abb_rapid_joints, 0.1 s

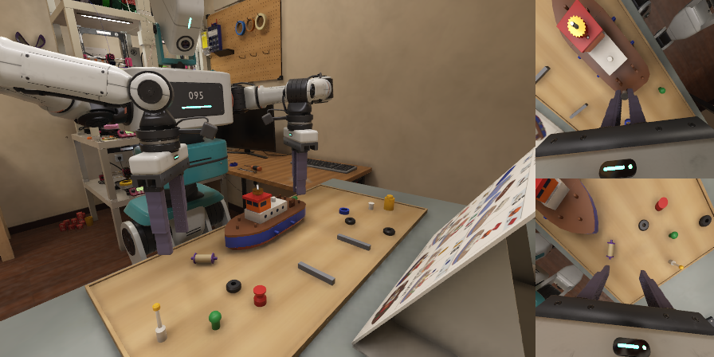R joints 117 54 -120 118 -79 77 19, 400 -244 919, 0 0 -100, 64 -77 0, 70. L joints 96 34 -94 107 -86 88 -50, 428 119 920, 0 0 -100, -85 53 0, 15. Torso joints 338. Base. Camera 837 -449 1161, -65 70 -29, 74 67 -3
T_ROB_R: MoveAbsJ [117.0,54.1,-119.6,117.6,-79.4,76.8,18.6], vmax, fine, tool0;
T_ROB_R: g_MoveTo 70.1;
T_ROB_L: MoveAbsJ [95.9,34.2,-94.3,106.5,-85.7,87.6,-50.0], vmax, fine, tool0;
T_ROB_L: g_MoveTo 15.1;
Set_torso [338.4];
Set_base [0.0,0.0,0.0];

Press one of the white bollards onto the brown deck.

T_ROB_R: MoveAbsJ [117.0,54.1,-119.6,117.6,-79.5,76.8,18.7], vmax, fine, tool0;
T_ROB_L: MoveAbsJ [94.8,35.2,-95.0,107.6,-86.8,86.6,-46.6], vmax, fine, tool0;
T_ROB_L: g_MoveTo 0.1;
